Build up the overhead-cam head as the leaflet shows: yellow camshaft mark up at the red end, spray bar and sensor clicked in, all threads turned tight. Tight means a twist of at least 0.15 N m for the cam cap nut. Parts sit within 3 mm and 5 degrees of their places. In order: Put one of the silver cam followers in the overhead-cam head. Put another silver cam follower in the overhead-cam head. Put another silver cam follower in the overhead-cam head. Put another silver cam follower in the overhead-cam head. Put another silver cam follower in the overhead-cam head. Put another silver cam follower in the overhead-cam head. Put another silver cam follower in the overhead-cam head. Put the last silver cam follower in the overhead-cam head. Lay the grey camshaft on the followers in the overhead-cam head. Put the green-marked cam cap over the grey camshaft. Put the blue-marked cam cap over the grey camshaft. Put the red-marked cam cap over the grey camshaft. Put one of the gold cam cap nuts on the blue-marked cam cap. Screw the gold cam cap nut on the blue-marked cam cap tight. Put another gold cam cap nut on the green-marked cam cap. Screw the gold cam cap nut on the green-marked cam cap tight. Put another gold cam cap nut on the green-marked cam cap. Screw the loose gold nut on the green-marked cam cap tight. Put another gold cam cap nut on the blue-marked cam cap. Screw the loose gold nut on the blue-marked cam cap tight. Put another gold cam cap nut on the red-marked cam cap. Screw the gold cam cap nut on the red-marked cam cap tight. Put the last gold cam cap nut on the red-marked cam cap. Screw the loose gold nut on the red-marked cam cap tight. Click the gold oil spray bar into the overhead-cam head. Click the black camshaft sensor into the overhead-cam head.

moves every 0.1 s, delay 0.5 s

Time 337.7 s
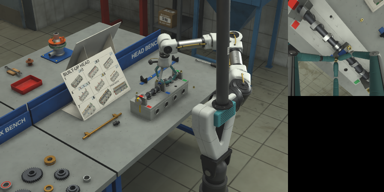C533 R524817764499600500526500597013t500489665i512507667m488506667e615739750

R500498499500422500500
R500498498501423500500e499504501
R500499498501423500500
R500499498500422500500
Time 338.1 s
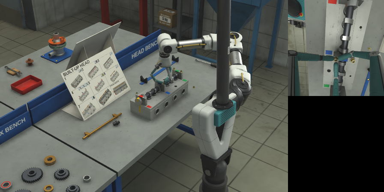C533 R524817764499600499443500582015t500487667i512507667m488507667e615741750

R500499498500422500500e498505501
R500499499500422500500
R500498499500422500500
R500498498500422500500e499505501
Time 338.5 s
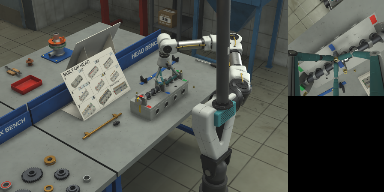C533 R524817764500600499401500510016t500486667i513507667m487507667e615743751

R500499498500423500500
R500498498500423500500e502501500
R500498498501422500500
R500498499501422500500
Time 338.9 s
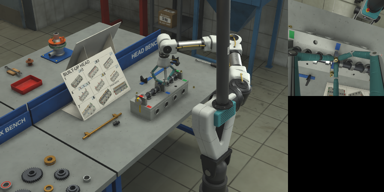C533 R524817764500600499421500439016t500486667i513507667m487507667e615744751

R500499499500434500500t500505500i496498500m504498500
R500500499500457500500
R500499499500478500500t500505500i496498500m504498500
Rt500505500i496498500m504497500
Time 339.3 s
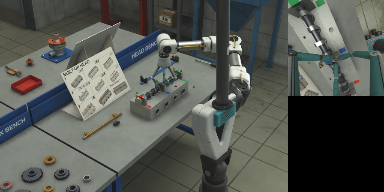C533 R524817764501600500506500400016t500486667i513507667m487507667e615745751

Rt500502498i497498498m503498498
Rt500505495i493496495m507496495
R501499498t500508493i489494492m511494492
Ri490494493
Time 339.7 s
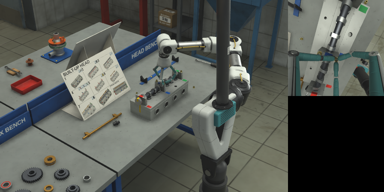C533 R524817764501600500572500431009t500490667i510506667m490506667e615747751

R500499498500504500500t500508496i487493492m513493492e500498500
R500499498500521500500t500515491i480488485m521488485e502496499
R500499498500542500500t500518488i476486481m525486481
R500499498500558500500t500518487i475485480m525486480
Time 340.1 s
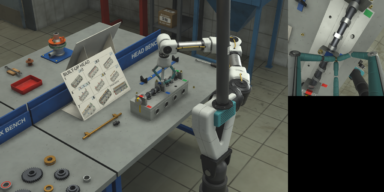C533 R524817764500600500577500436006t500492667i508505667m492505667e615747751

R500499498500565500500e500499500
R500499498500568500500
R500499498501569500500
R500499498501569500500
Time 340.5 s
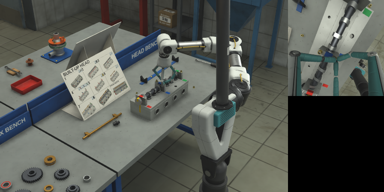C533 R524817764500600500576500434004t500494664i508505667m492505667e615746751

R500498498500569500500
R499499498500569500500e500493499
R499499498500569500500
R499498498500569500500
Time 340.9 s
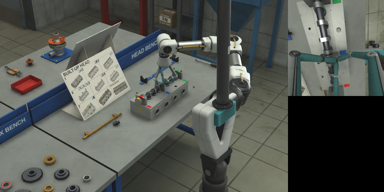C533 R524817764500600500515500401004t500494664i508505666m492505667e615745751

R499499499500569500500
R499499499500569500500e500496500
R499499499500569500500
R499498499500569499500
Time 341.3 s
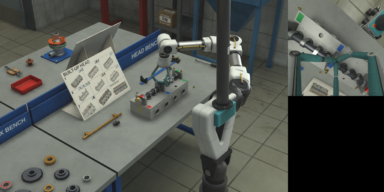C533 R524817764500600499442500419004t500494664i508505666m492505666e615745751

R499498499500569500500e500497499
R499499499500569500500
R499499499500569500500
R499499499500569500500e499495499
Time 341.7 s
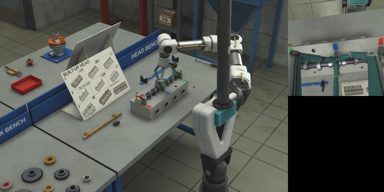C533 R524817764500600499404500473004t500494664i508505666m492505667e615743751

R499499500500567500500
R500499500500554500500
R500499500500540500500
R500498500500528500500
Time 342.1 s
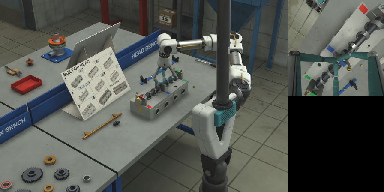C533 R524817764500600499412500547004t500494664i508505667m492505667e615742750

R500498500500523500500
R500498500500521500500
R500498500500521500500
R500498500500521500500
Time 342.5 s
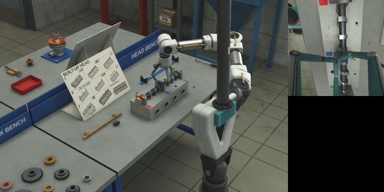C533 R524817764499600500475500597004t500494664i508505667m492505667e615740750

R500498500500521500500
R500498500500520500500e500496499
R500498500500520500500
R500498500500520500500
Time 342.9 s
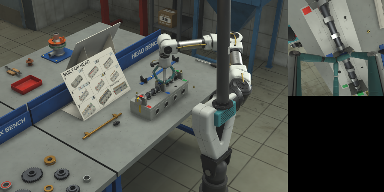C533 R524817764499600500502500600004t500494664i508505667m492505667e616740750

R500498500500521500500
R500498500500521500500
R500498500500521500500
R500498500500521500500
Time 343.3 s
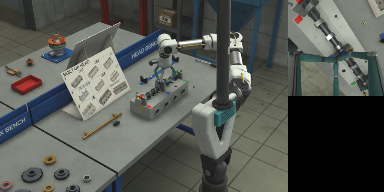C533 R524817764499600500528500596004t500494664i508505667m492505667e616740750

R500498500500520500500
R500498500500516500500
R500498500500512500500
R501498500500509500500
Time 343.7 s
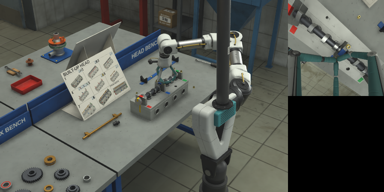C533 R524817764499600500549500587004t500494664i508505667m492505667e615739750

R501498500500508500500
R501498500500507500500
R500498500500507500500e501497499
R500498500500507500500
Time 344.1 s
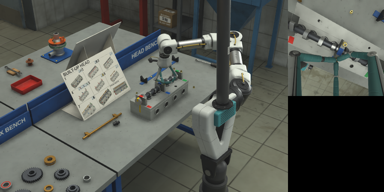C533 R524817764499600500567500575004t500494664i508505667m492505667e615739750

R500498500500508500500
R500498500500508500500
R500499499500498500500
hold
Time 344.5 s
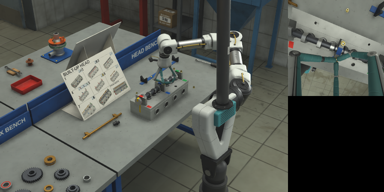C533 R524817764499600500573500569004t500494664i509505667m492505667e615739750

hold
R500499499500499500500
hold
Rt500512492i482490488m517489488
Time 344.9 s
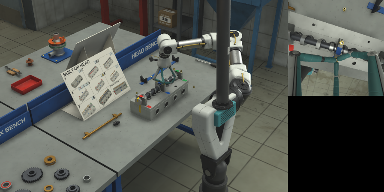C533 R524817764500600500578500563004t500494664i509505667m492505667e615738750

Rt500503498i495497498m505497498
Rt500499500i500500501m500500501
Rt500498500i501501500m499501500
Rt500498500i502502500m498501500
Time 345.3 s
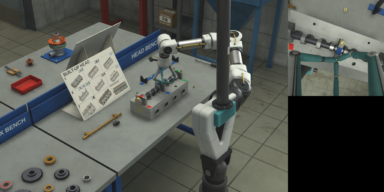C533 R524817764500600501576500565004t500494664i509505667m492505667e615738750

R500499498t500497500i502502499m498502499
Rt500494501i504502500m496503500
Rt500493502i503502500m496502500
Rt500495503
hold
